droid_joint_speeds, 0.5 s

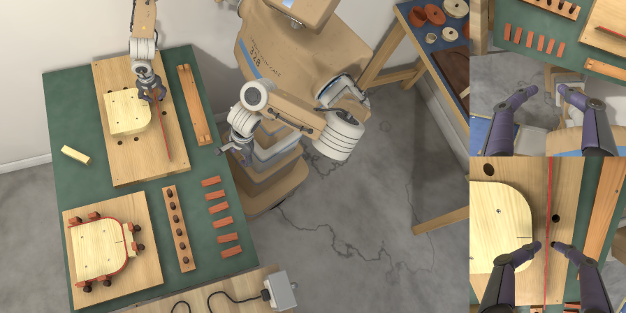R joints 106 27 -123 91 -64 16 -7, 416 -261 102, -5 1 -100, -94 34 5, 20, tips 0 -19 146, 0 18 146. L joints 135 22 -106 101 -84 40 -104, 360 191 333, 0 0 -100, 0 -100 0, 32, tips 0 25 146, 0 -24 147. Torso joints 564. Base. Camera 664 484 1327, -27 -28 -92, -81 59 6

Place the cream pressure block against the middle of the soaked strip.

[-0.01, -0.03, 0.00, -0.04, 0.00, 0.02, -0.01, 0.84, 0.000, 0.000, 0.000, 0.000, 0.000, 0.000, -0.01, 0.00, -0.02, -0.03, 0.00, 0.00, -0.04, 0.74, 0.000, 0.000, 0.000, 0.000, 0.000, 0.000, 0.000, 0.053, 0.037, 0.095]
